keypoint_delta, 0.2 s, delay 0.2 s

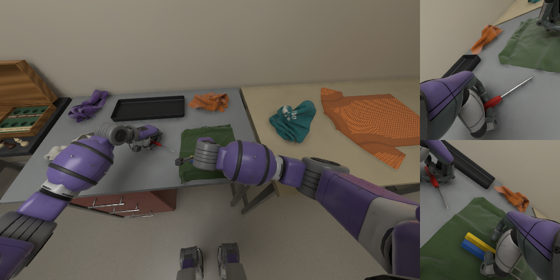R -29 528 288, 0 100 0, -5 0 100, 15, tips 17 26 107, 17 67 107, 6 44 74, -10 40 65. L -251 546 360, 0 100 0, -45 1 -90, 4, tips 18 -32 106, 18 -60 107, 6 -44 69, -10 -40 61. Base. Head -5 55. Camera 1341, 0 82 58, 100 0 0

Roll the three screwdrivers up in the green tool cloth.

R500499500500500495500500504t500500499i500499500m500500500r500500500 L500499499502500504498500496t501497499i500504499m500500495r500499497
